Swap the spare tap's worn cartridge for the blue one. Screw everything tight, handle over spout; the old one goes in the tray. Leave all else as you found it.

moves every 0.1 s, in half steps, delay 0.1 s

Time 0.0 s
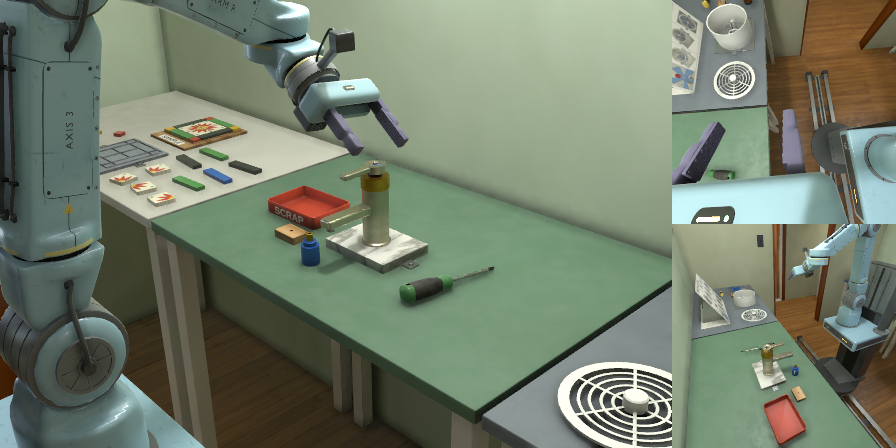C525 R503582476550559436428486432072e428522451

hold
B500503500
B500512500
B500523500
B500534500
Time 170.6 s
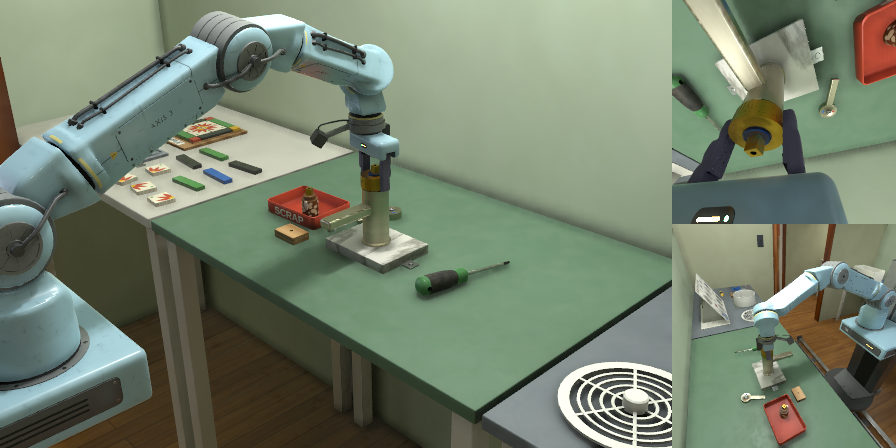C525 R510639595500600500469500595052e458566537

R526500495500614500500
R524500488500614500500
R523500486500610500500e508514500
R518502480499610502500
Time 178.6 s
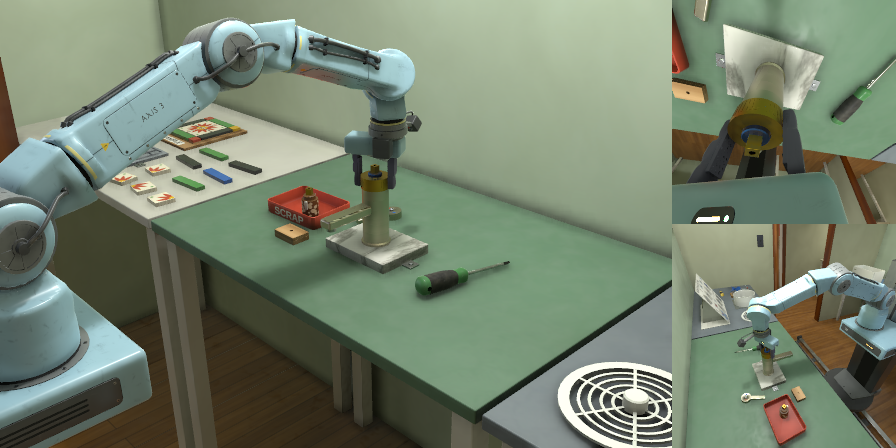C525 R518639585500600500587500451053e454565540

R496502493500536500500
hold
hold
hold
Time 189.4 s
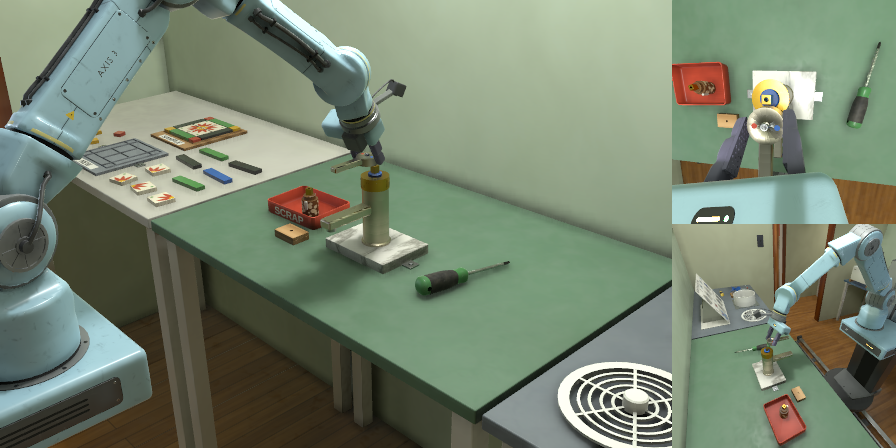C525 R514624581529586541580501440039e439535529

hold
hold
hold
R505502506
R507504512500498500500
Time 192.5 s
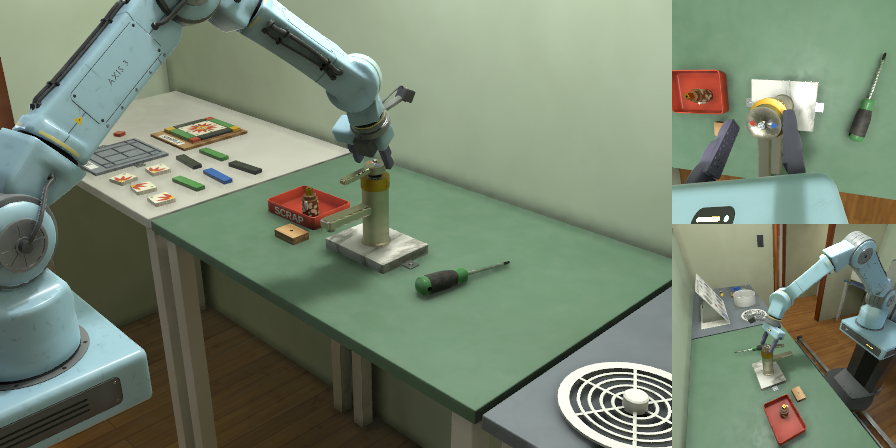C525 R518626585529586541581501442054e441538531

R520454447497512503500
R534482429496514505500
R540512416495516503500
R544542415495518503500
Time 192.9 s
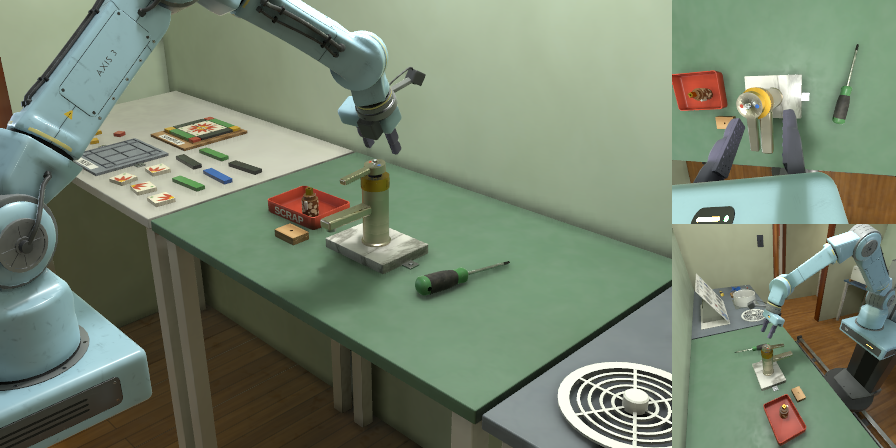C525 R524620570530588536574502433047e442535526

R542562416497518503500
R542578421497518503500
R538584428495518503500
R532590441495518503500
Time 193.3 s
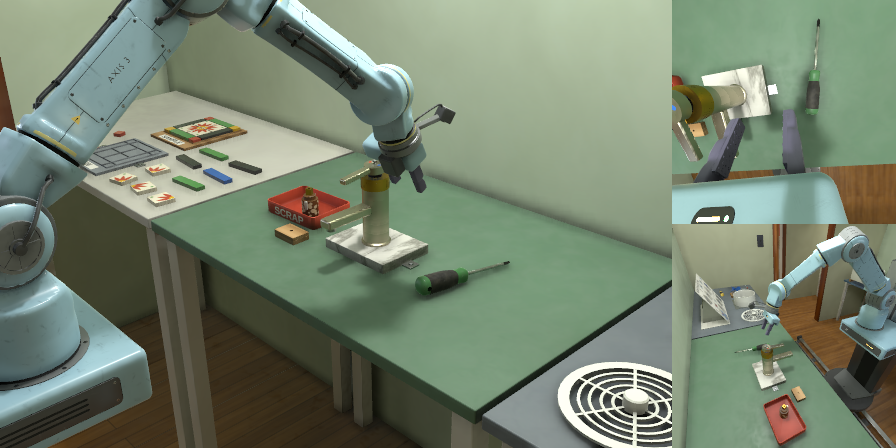C525 R532633554533590530565502424047e452541523

R531596446497520503500e555552491
R527592460498518501500
R521584471498514501500
R512564487498510501500
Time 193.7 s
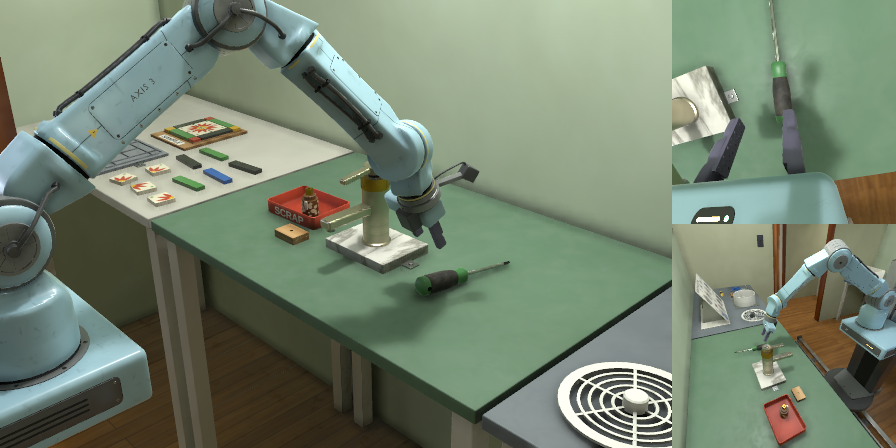C525 R538656543534591522554501416047e462553522

R506540493
R502518499500504500500
hold
hold
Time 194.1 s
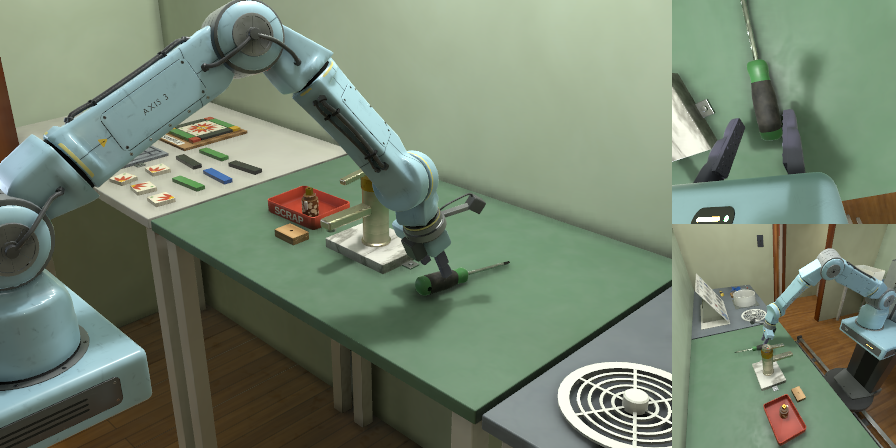C525 R539661542535591521550500414047e464557523

hold
hold
R499504502
R501512504
R504524507500502500500
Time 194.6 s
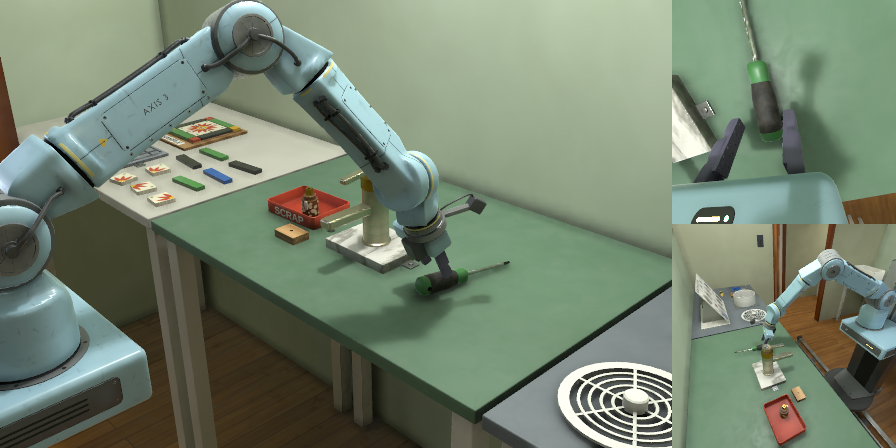C525 R539662543535591521551500414047e464558524

R503530509
R503532511
R504528507
R503518505
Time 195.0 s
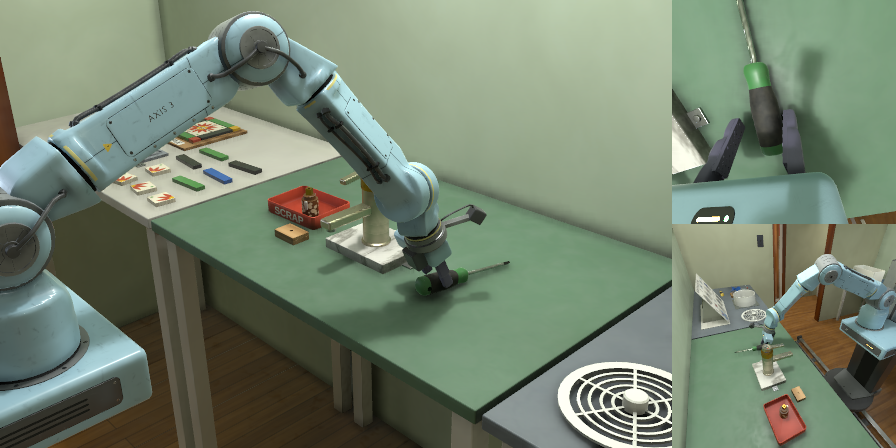C525 R540668545535591520550500413047e466563525

R499510502
hold
hold
hold
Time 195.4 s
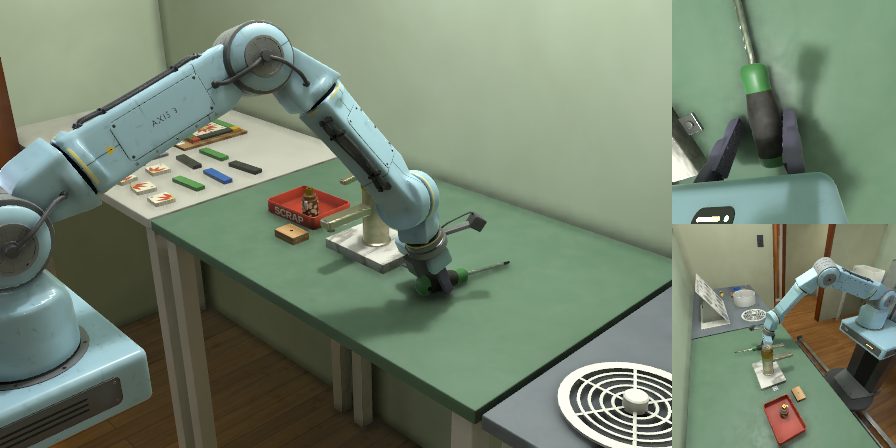C525 R540670545535591520550500413047e467564525

R499500502501502498460
R499500502501502498460
R500500500500500500460
R501500498500498500461
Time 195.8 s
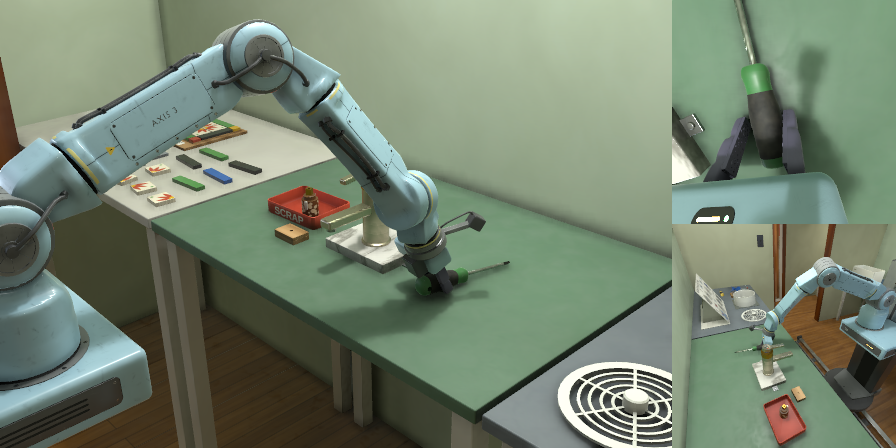C525 R540670545536591520549500413030e467564525

hold
hold
hold
hold
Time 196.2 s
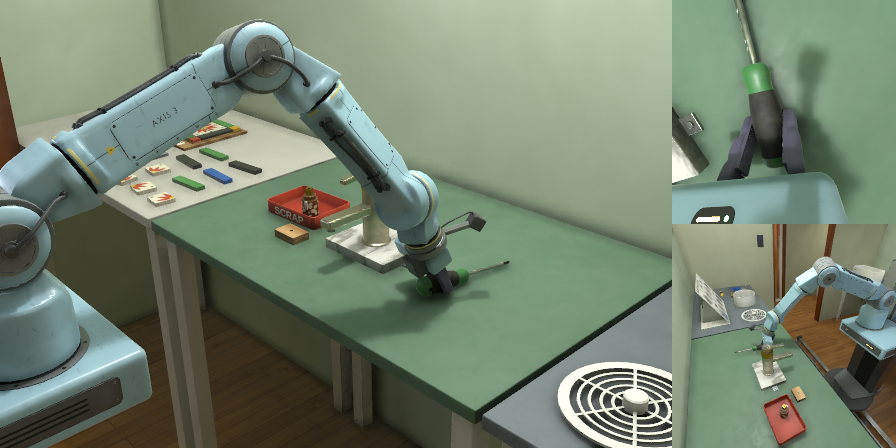C525 R540670545536591521550500413029e467564525

R500494500
R498484499
R497464497496498499500
R499444496491496495500
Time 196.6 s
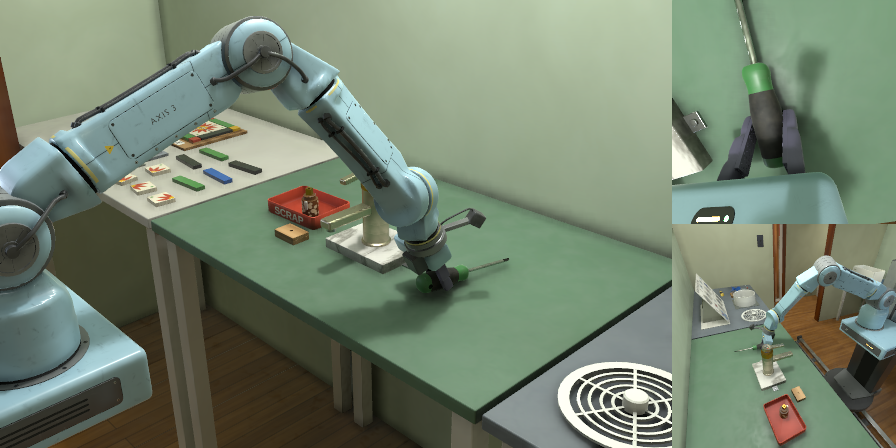C525 R540666545536591520550499414029e465561526

R501426496479484487500
R505414491464472481500
R510412488445460475500
R515416486429452473500
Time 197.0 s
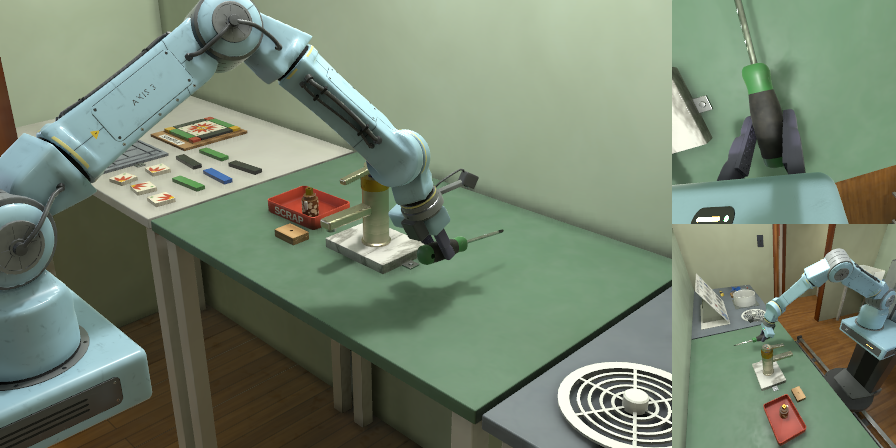C525 R541648543545589503564470430029e452555536

R517418484419452476500
R518416480414452481500
R523418480412456488500
R528420477407458495500
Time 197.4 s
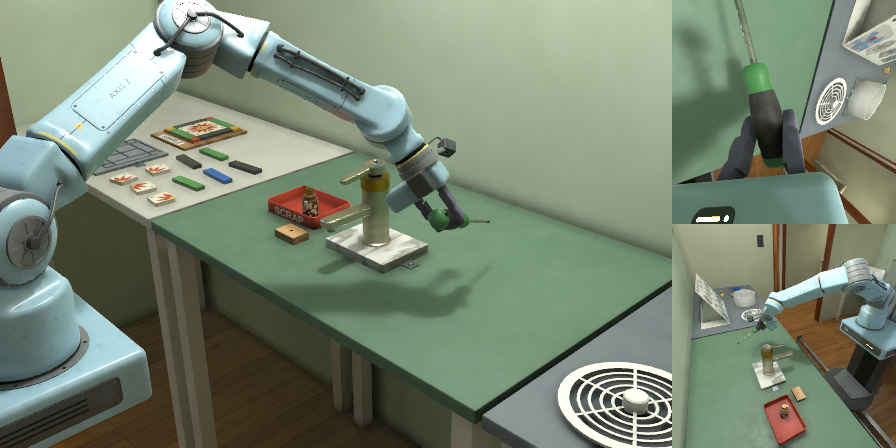C525 R545630538560574470575434488029e438563551

R531430474408464502500
R535442467406472507500
R539470468404478513500
R536502469405482518500
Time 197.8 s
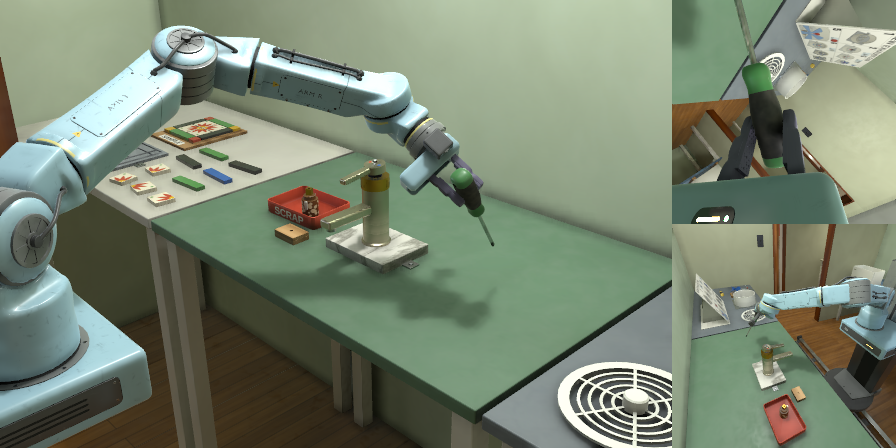C525 R552618532566547441575454547029e438577556

R529536473413488520500
R518560482430494519500
R509564490454498513500
R504558495473500507500
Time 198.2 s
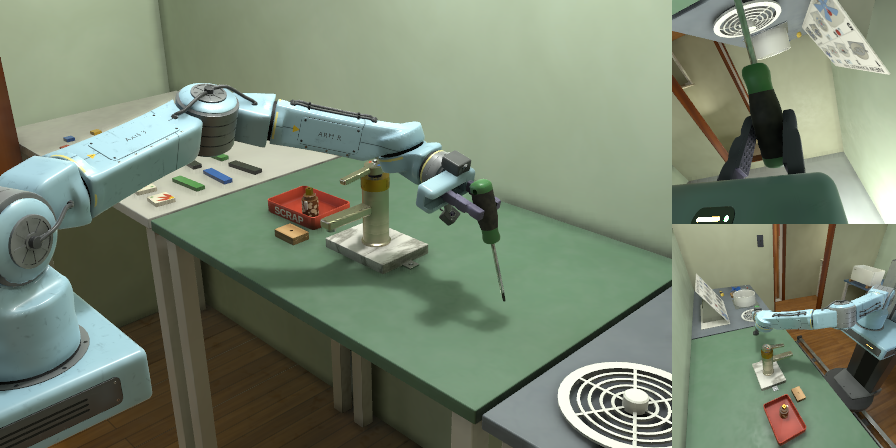C525 R556630528565520426575497566029e443599557

R503540497489500503500
R501528498
R500516500
R500514500
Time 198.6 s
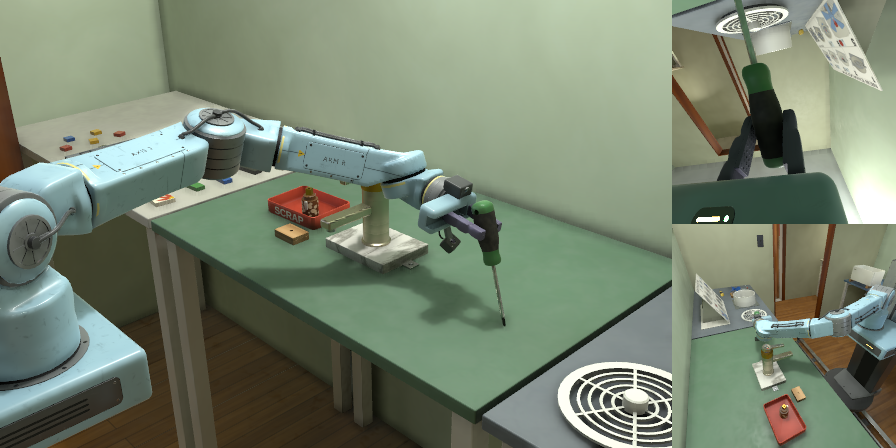C525 R556634528565517426575500566029e444605556

hold
hold
R501512496508500507500
R501510498514500510500
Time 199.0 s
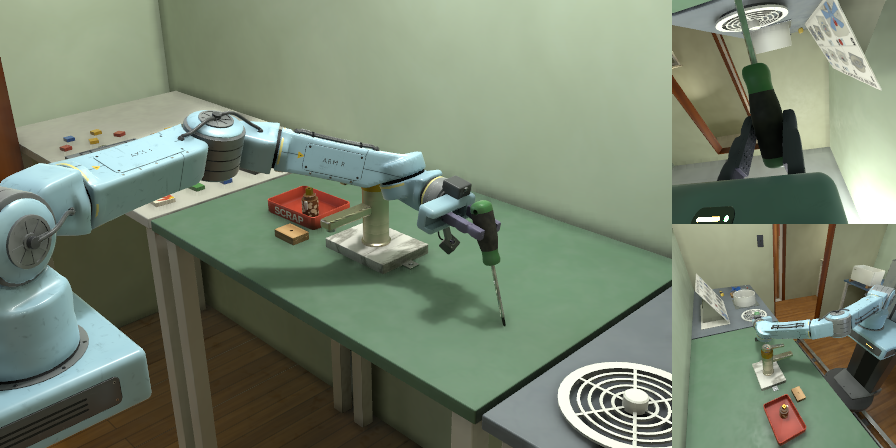C525 R556634528565518426575501566029e444605556

R501508498522500517500
R500508500530500526500
R498508501535500529500
R497510503538502532500
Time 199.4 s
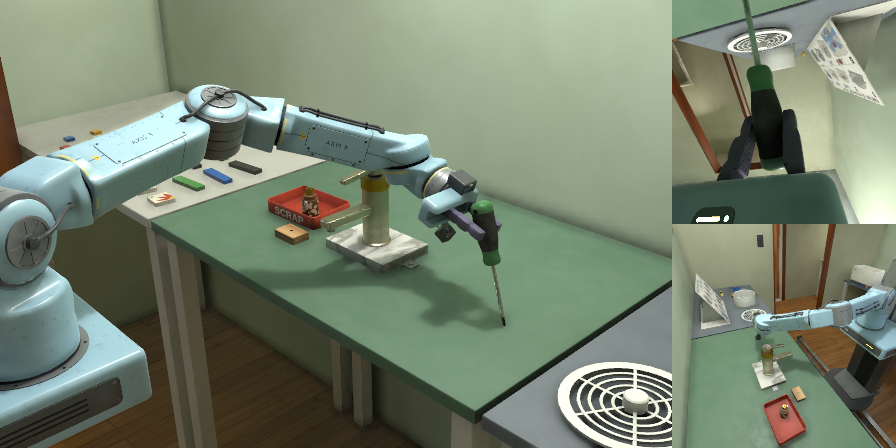C525 R556634528560541431575500566029e448591553

R496510505538500534500
R496510505538500534500
R496510505536500532500
R496508505538500532500
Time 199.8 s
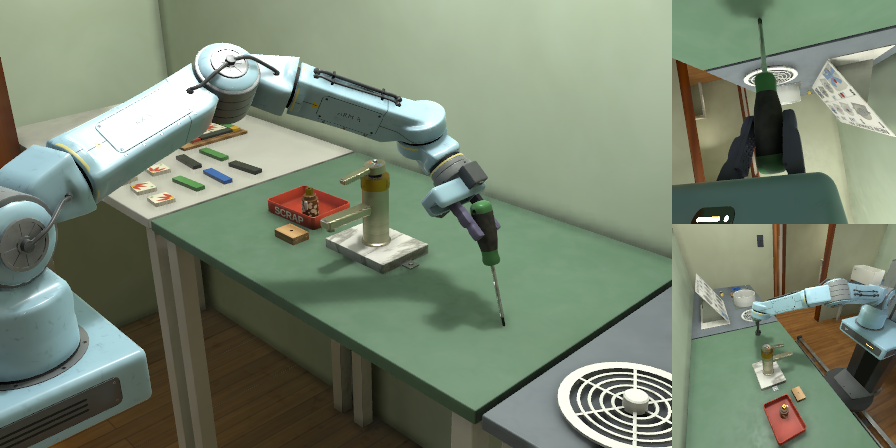C525 R555635528547569445575501566029e455575544

R496508505540500535500
R498508508540500533500
R498508508539500530500
R496506507535500529500
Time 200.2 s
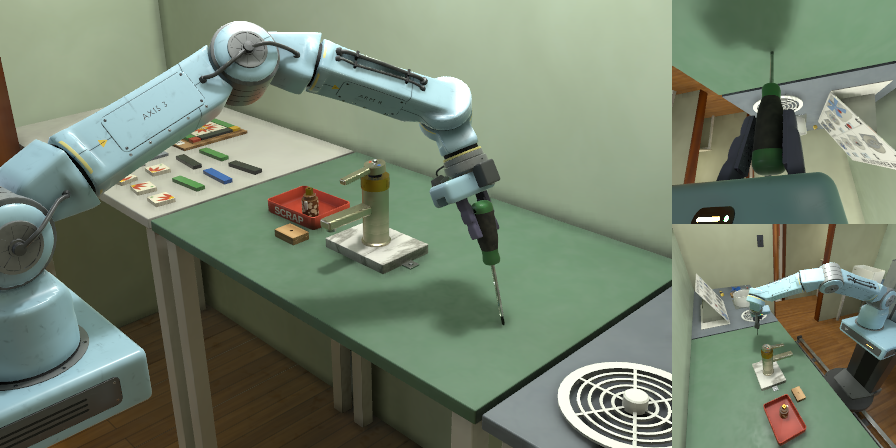C525 R555636529529590466576501565029e464566531

R496502507529500523500
R498492506520500516500
R499482504512500508500
R500470500
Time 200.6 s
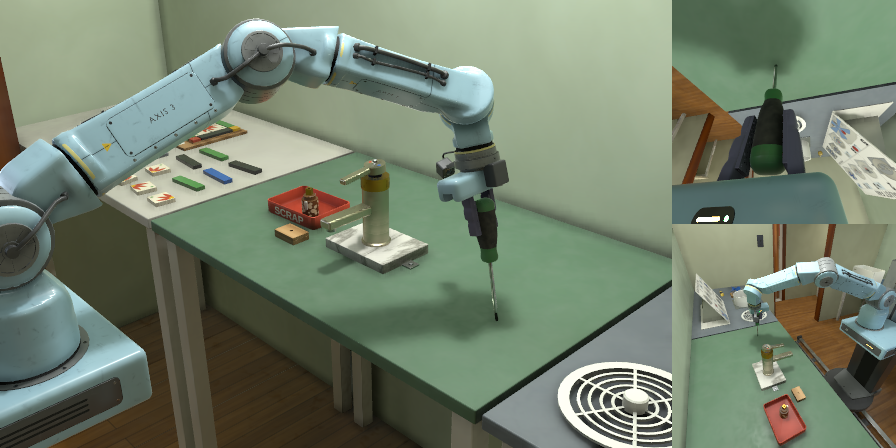C525 R554634530518596480576500565029e468564523

R499470498
R500480500
hold
hold
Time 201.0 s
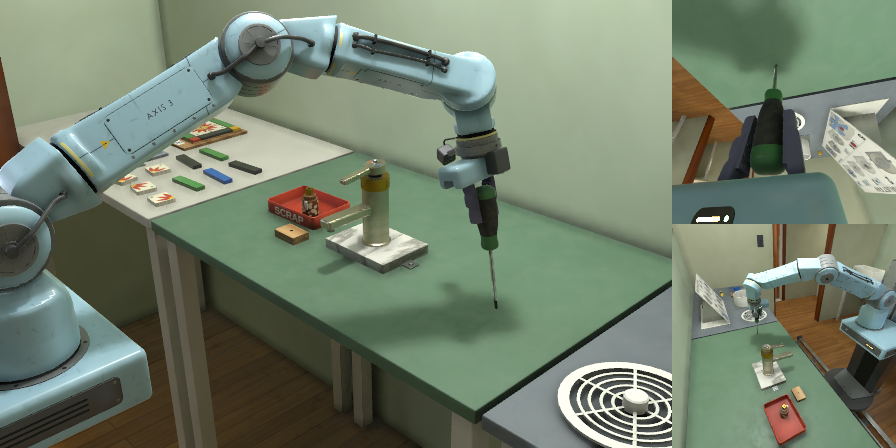C525 R554629530518596480576499565029e467562522

hold
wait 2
R499486502499494502500
R497470503498484506500
R494450505495462509500
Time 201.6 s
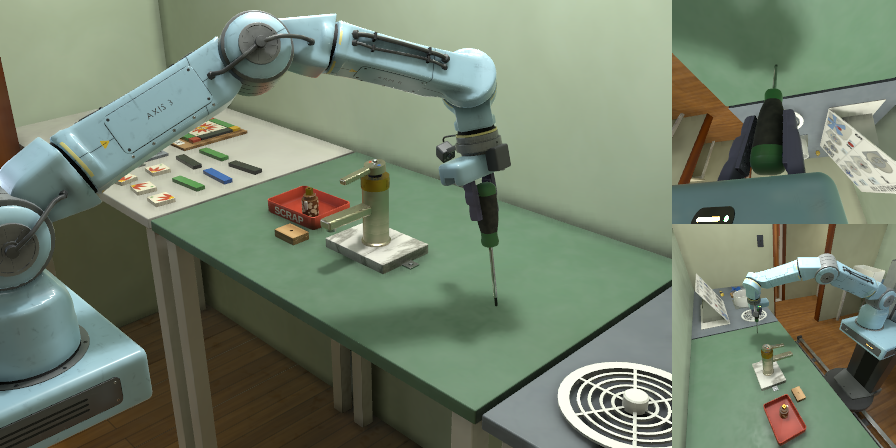C525 R554626530517597481572501570029e467561522

R493438508494440513500
R488430513493422517500
R484432518492412521500
R481438523492408519500
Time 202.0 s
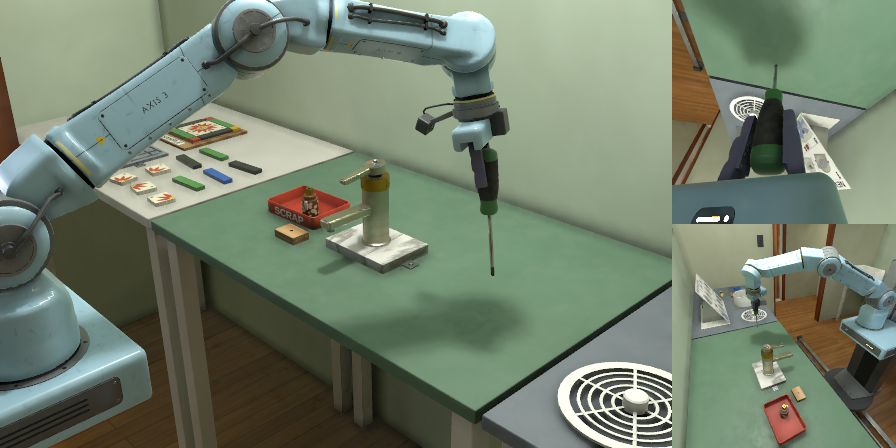C525 R551612533515598484524512596029e467554517

R477440527495404517500
R472444529495406517500
R472448531495406515500
R471450535496404513500
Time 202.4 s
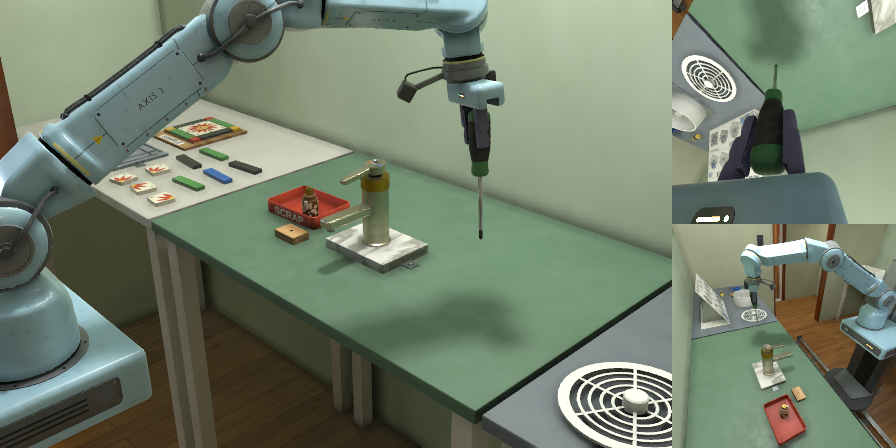C525 R546600540511599490452514587029e465549514

R466452538498404514500
R465456542498406512500
R462460543499402510500
R457460546502398509500
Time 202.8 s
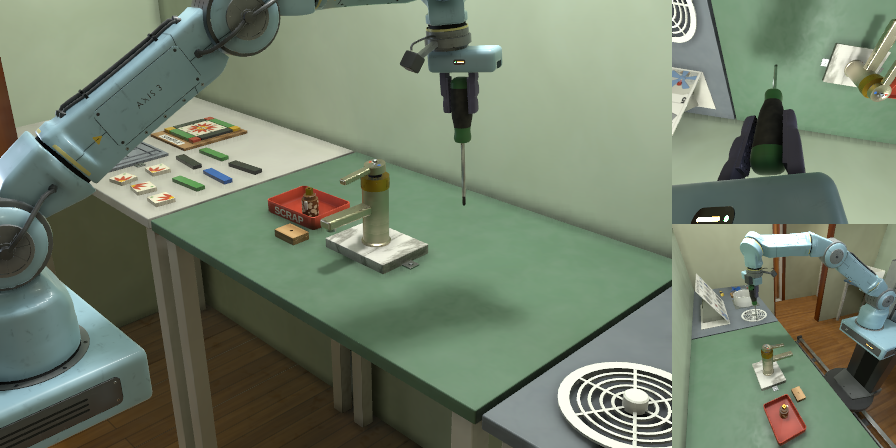C525 R538590549507600495405508531029e463546514

R459466548502402507500
R458468550504400507500
R455472551505400506500
R453476553505396504500
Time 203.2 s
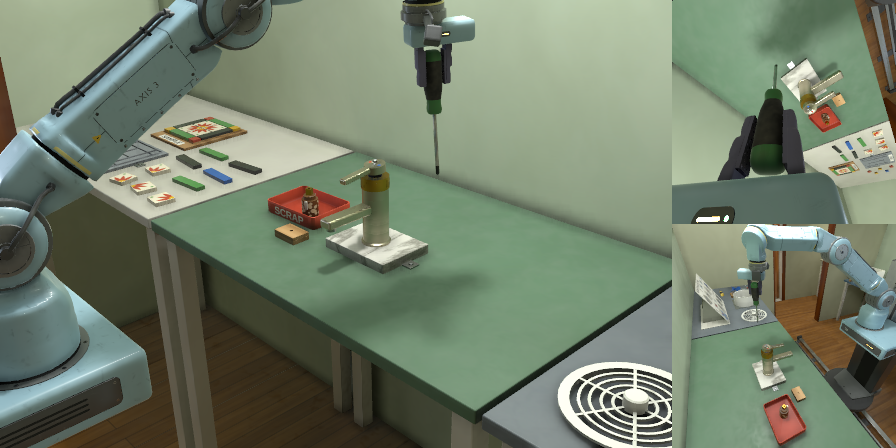C525 R529583560503600501410503457029e460544515

R447480557506396502500
R446486561508406500500
R444496563508420500500
R444510563504442501500
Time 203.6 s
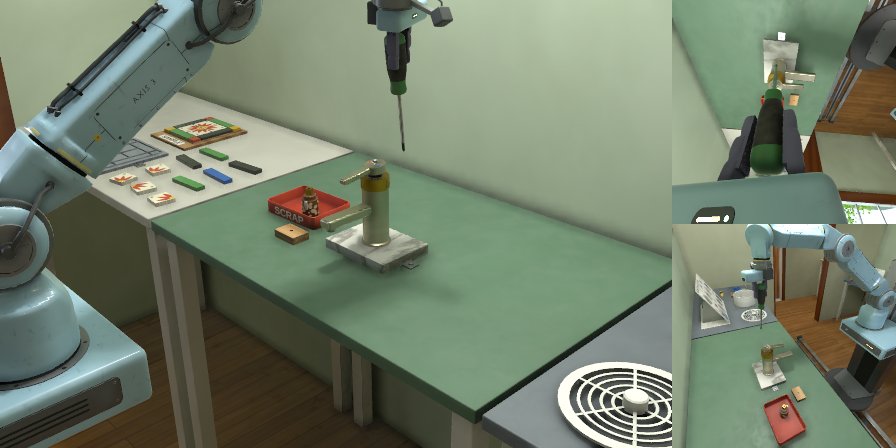C525 R516580575498600507465506406029e456542518

R452520555502466501500
R470524537
R485518516
R494508507502500501500
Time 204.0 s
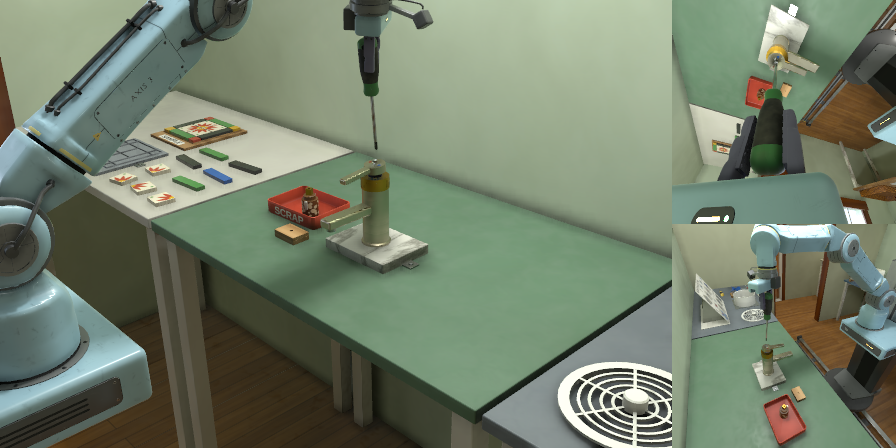C525 R510584582497600508474507404029e454541521

hold
hold
R500500500
hold
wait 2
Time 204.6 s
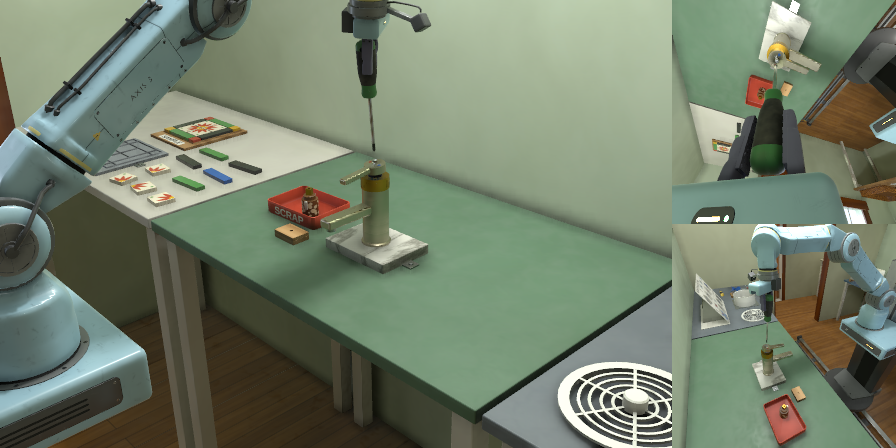C525 R510585583497600508475507404029e454541521

R500504500
R500508500
R500514500
R500518500
R500520500498500499500
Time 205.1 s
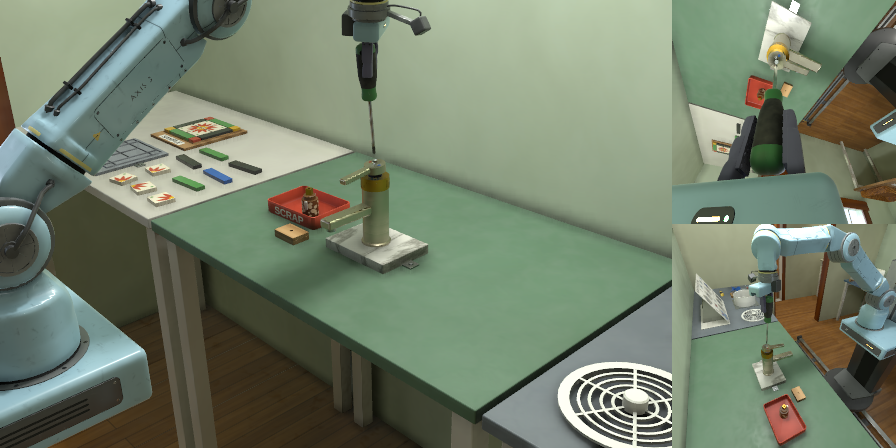C525 R510587583497600508475507404029e454541521

R500516500
R499512502
R500508500
hold
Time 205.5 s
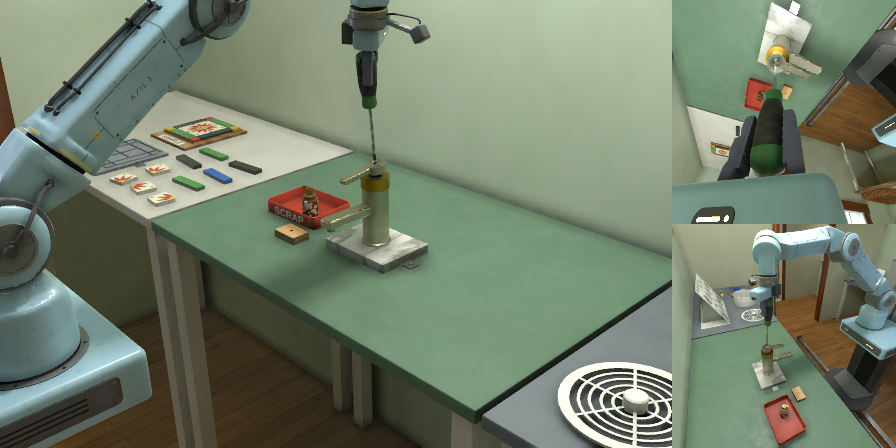C525 R510589583498600508475507404029e454541521

hold
R498508499499516502500
R496510501501538502500
R493510502503560505500
R492510506503580505500
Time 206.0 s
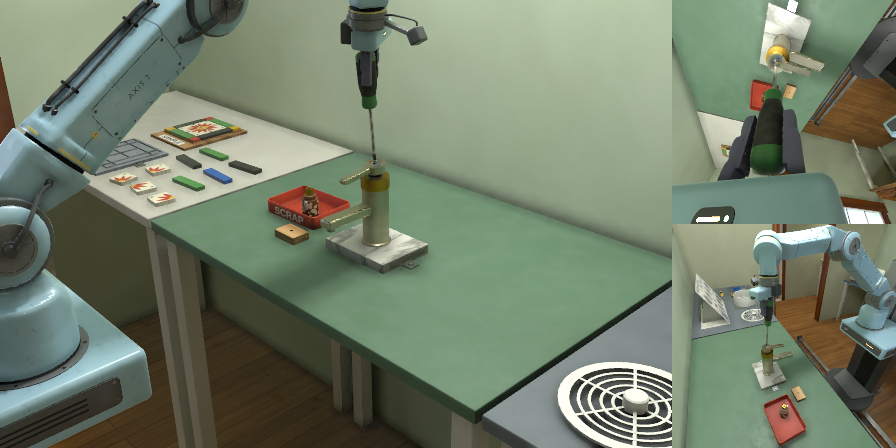C525 R509589583499599510450508414029e452539520

R489510509503592505500
R491510510505596506500
R493510510504594507500
R496510513504598507500
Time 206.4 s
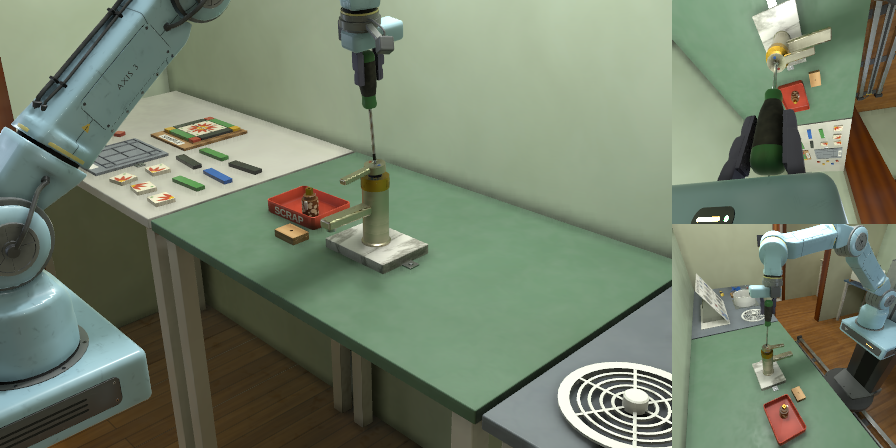C525 R507590584503599514410508458029e447535521

R496510513504600507500
R498510512505598506500
R500510513504602507500
R504510514504602507500
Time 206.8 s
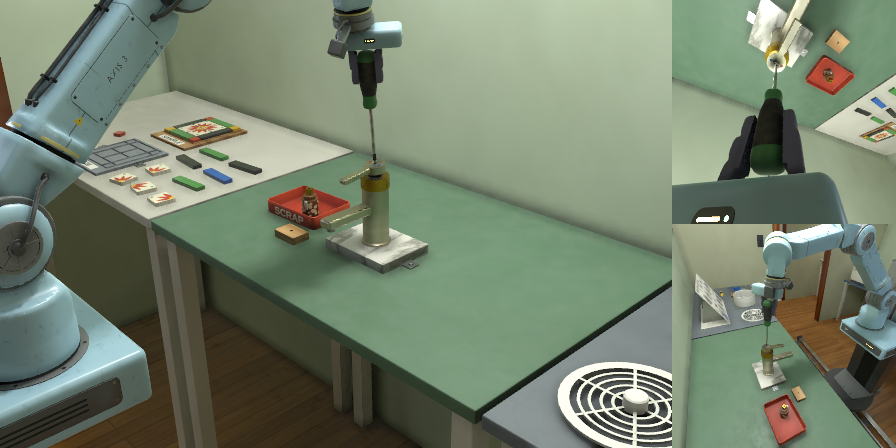C525 R506589587509599514405504532029e442534525

R507510512504602507500
R509510511504604507500
R512510510504606507500
R512512508504608507500
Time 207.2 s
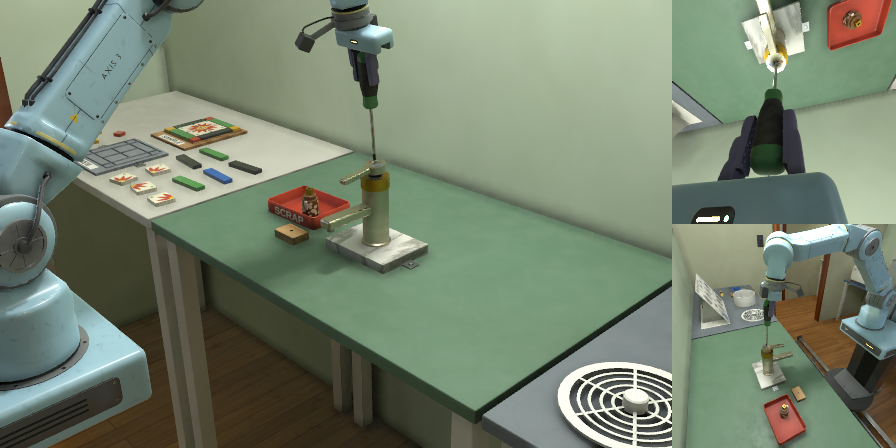C525 R508589589514599510454498589029e439538532

R513512504504614507500
R515512500504614507500
R515512498506614508500
R514512494506614508500
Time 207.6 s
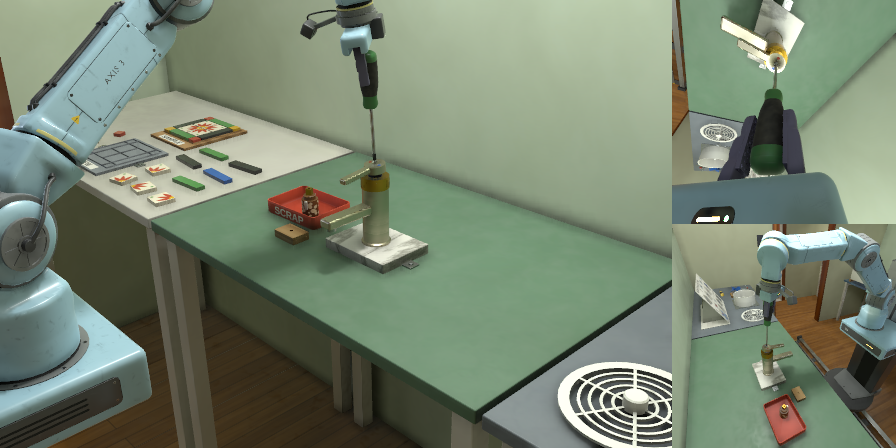C525 R510589590514599503537492593029e441545538

R514512494504614507500
R511512491504616507500
R510512488506616508500
R506512485506614508500
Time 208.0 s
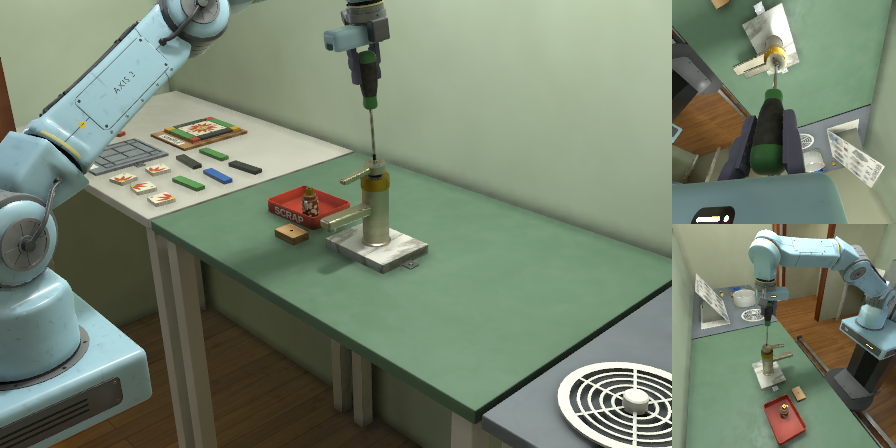C525 R513589588509600498594492532029e446553540

R504514487504614507500
R500514487504614507500
R498514487504614507500
R495514488504612507500
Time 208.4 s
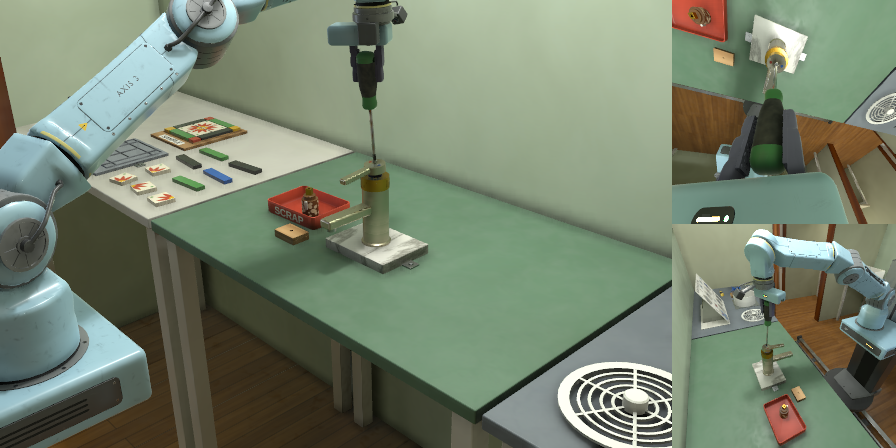C525 R513589585502600499586498449029e447554540

R492514491504608507500e476498516
R492514493502594507500
R493512496501568504500
R496512499499540504500
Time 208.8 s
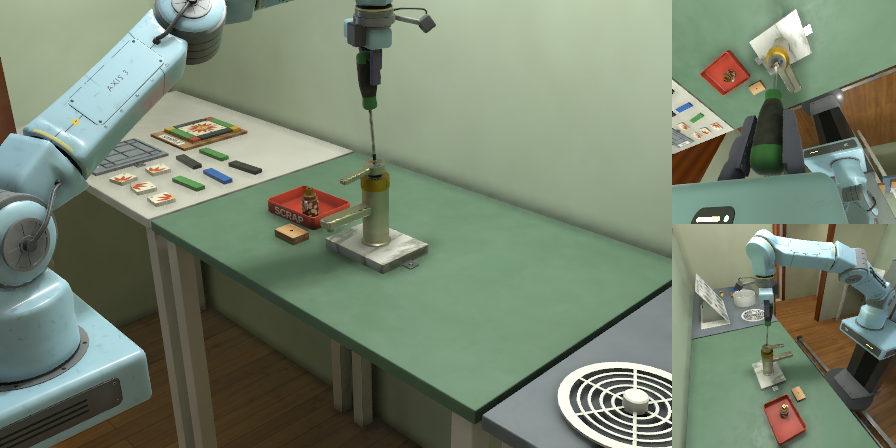C525 R512589583498600504528505404029e442552542

hold
R500512500498504501500
hold
hold
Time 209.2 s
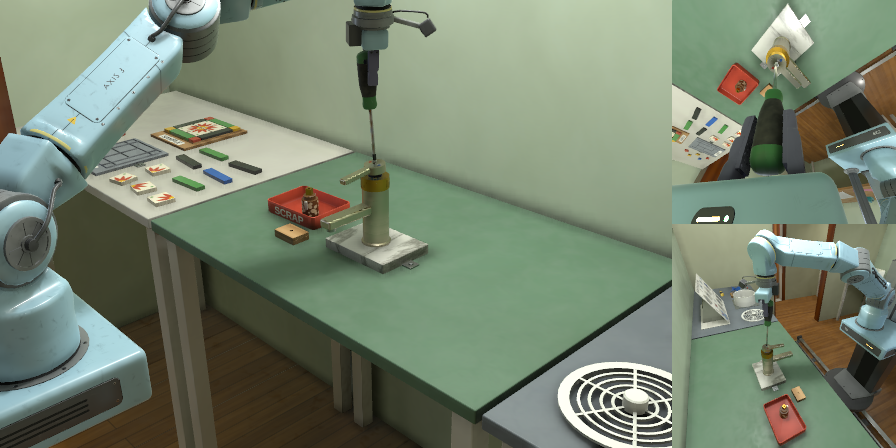C525 R511589583498600506517506402029e441552542

R500508500
R500502500
R502496501496492501500
R502488501496480499500
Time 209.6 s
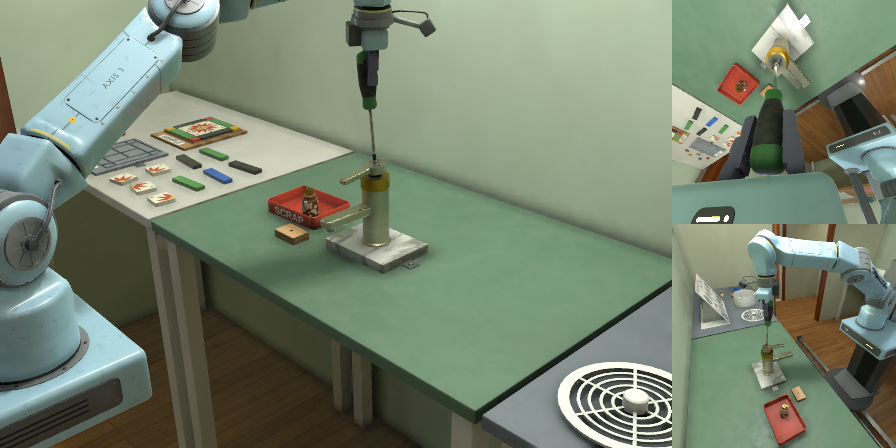C525 R511589583498600505518505402029e443553542

R503488503497452497500
R506492508495424496500
R508498509495406496500
R507500511495396494500
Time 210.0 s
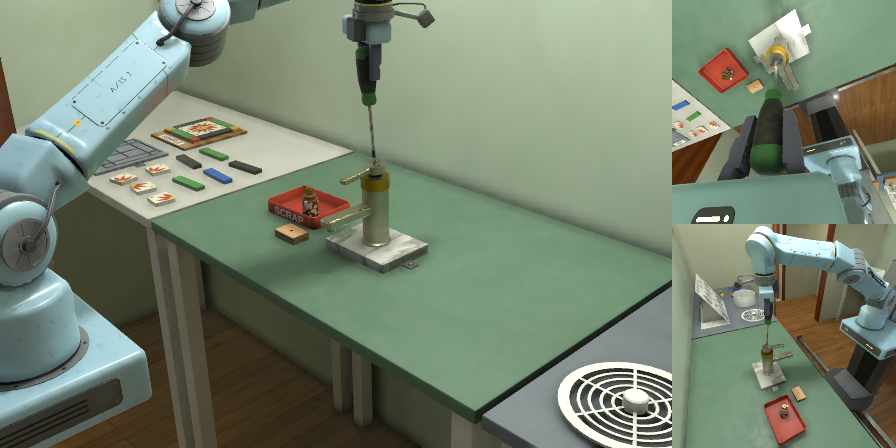C525 R513587584499600499566500425029e448555540

R502498513495394494500
R502498515493390494500
R498498512493390494500
R494498513493388494500
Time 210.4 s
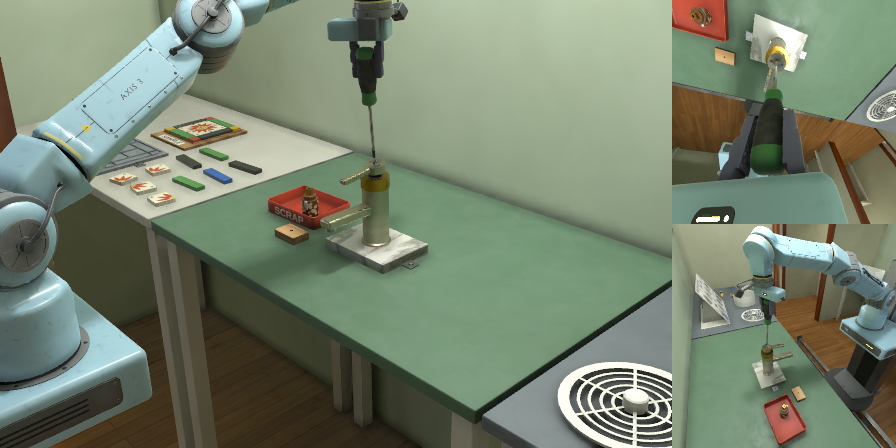C525 R514587587505600497599495488029e448556539

R490500512493388494500
R491502510493384494500
R488498507493386494500
R488498507493386494500
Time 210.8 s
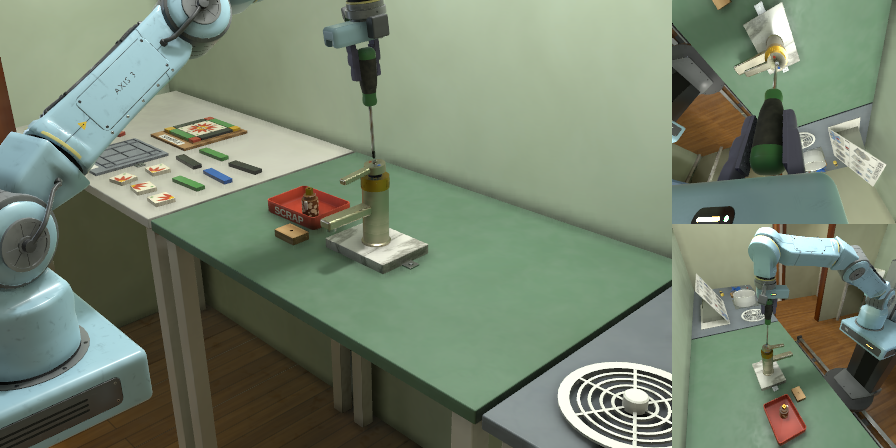C525 R512587589512599499573492568029e442548539

R487500502493388494500
R486500498493388494500
R487500496493388494500
R487500494493390494500
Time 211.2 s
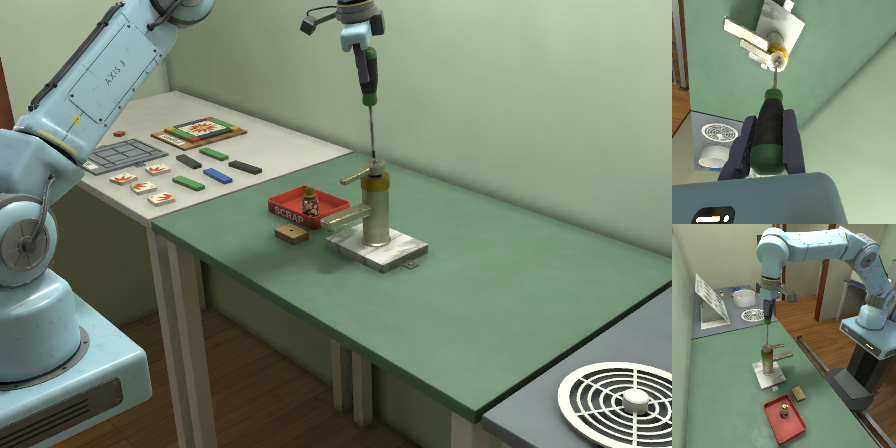C525 R509587589514599506495495600029e439539533

R490500493493394494500
R493500489493396494500
R495500490495398494500
R497500489495400494500
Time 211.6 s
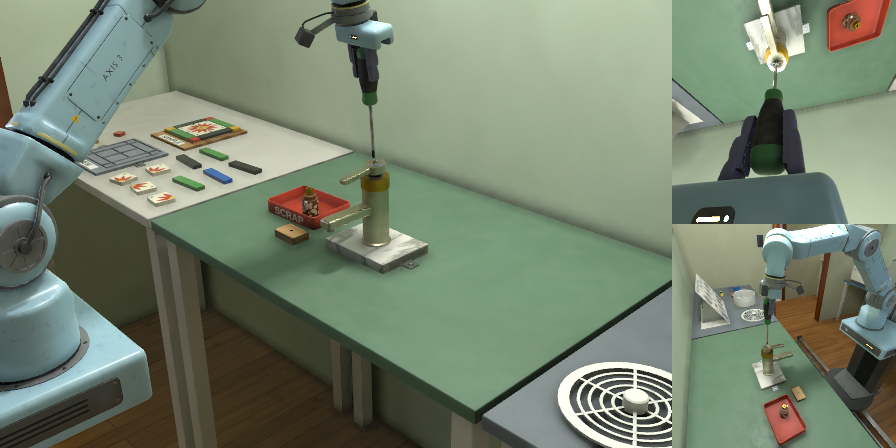C525 R507588588510599512418502557029e441535526

R498498487495402494500
R500500487495404494500
R503500488495406494500
R505500491495426496500
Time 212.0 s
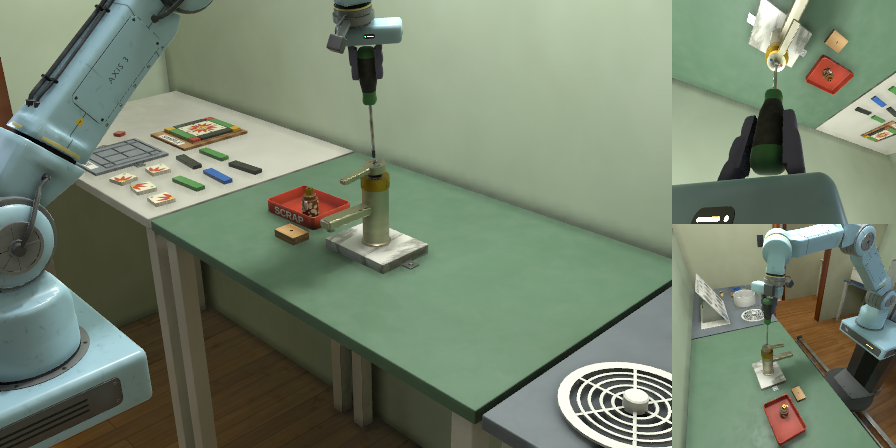C525 R506588585505599514400506495029e446534521

R502500494497452497500
R501500498501476498500
hold
hold
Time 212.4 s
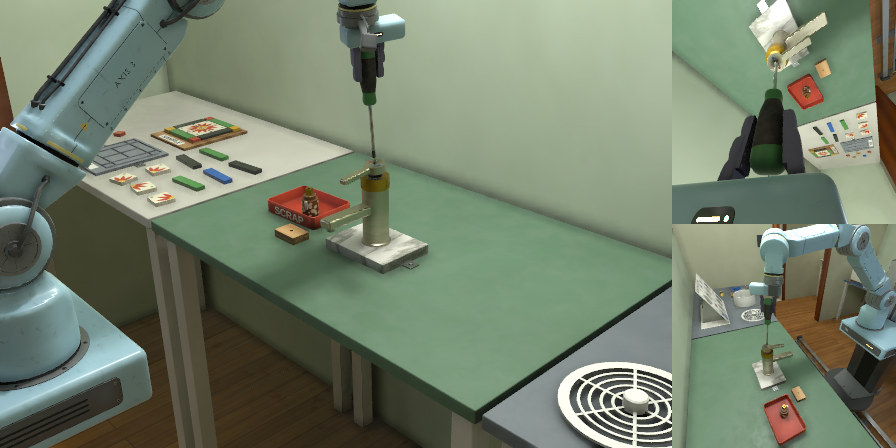C525 R507588584503599513407508464029e447535520

hold
hold
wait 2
R500500500498498499500
R499502502
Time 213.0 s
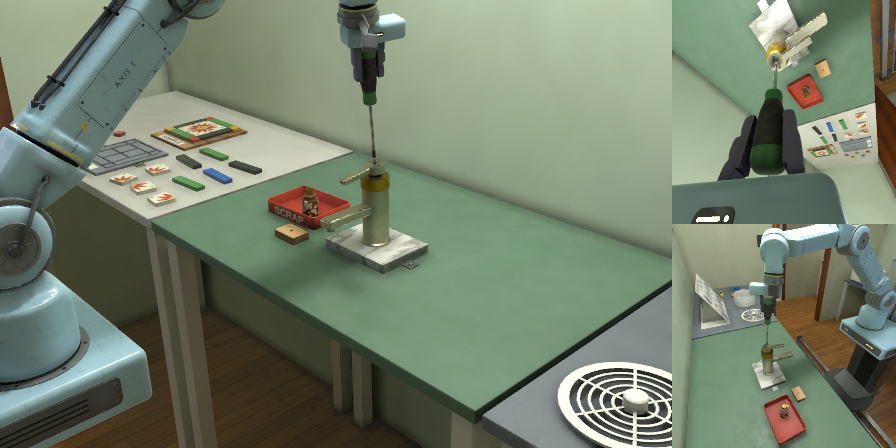C525 R507588584503599513407507464029e447535520

R499508502
R499510502500502500500
R499510504502516501500
R498510506501536502500e486498512
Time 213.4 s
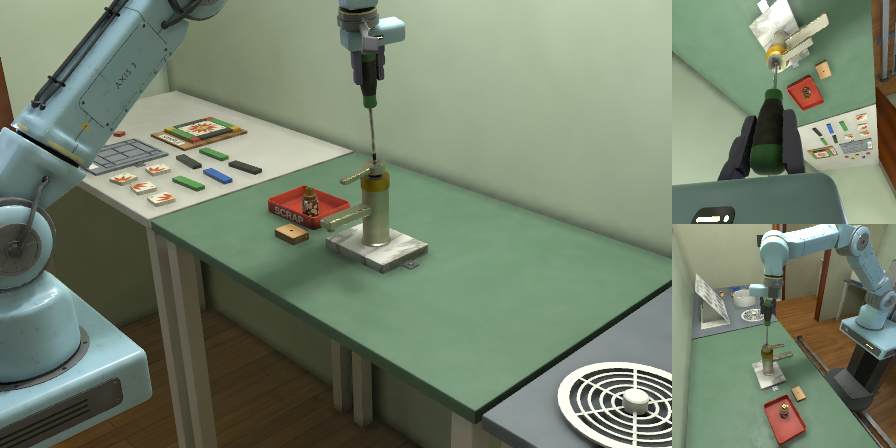C525 R507589585504599513405508469029e447535521

R498508508501562504500
R497506512503584505500
R498508512505596506500
R500508513505602506500
